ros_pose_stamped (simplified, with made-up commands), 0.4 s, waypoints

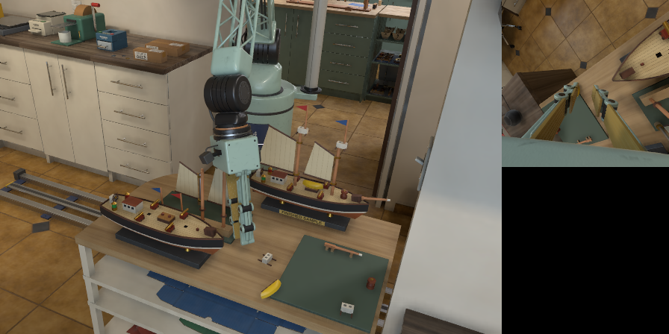R 933 88 954, 25 18 -95, -81 -50 -31, 37. Base. Camera 1814 218 1635, -87 -12 -49, -16 99 4
pose: {position: {x: 0.9327, y: 0.0881, z: 0.9535}, orientation: {x: -0.864, y: 0.479, z: -0.065, w: 0.141}}
gripper: {position: 0.0372}
base: {forward: 0.0000, left: 0.0000, turn_left: 0.000}

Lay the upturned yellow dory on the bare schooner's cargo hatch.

pose: {position: {x: 0.9556, y: 0.1551, z: 0.8696}, orientation: {x: -0.900, y: 0.383, z: -0.066, w: 0.197}}
